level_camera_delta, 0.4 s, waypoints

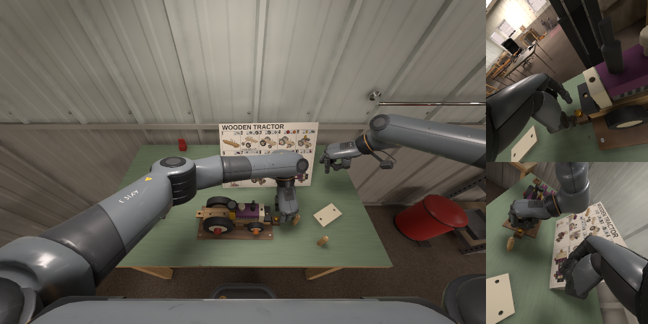R 323 514 395, 0 100 0, -94 0 34, 0, tips 24 44 81, 23 47 124, 6 44 75, -13 40 67. L 141 631 266, -2 100 -2, -23 1 97, 15, tips 17 -24 123, 25 -67 124, 6 -44 74, -13 -40 66. Base. Head 0 50. Camera 1527, 0 77 64, 100 0 0

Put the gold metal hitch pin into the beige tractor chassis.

R500499499t501499500i500499500m500500500r500499500 L500502499500501499502t500501500i500497500m500500501r500499501 B500500500 E500504
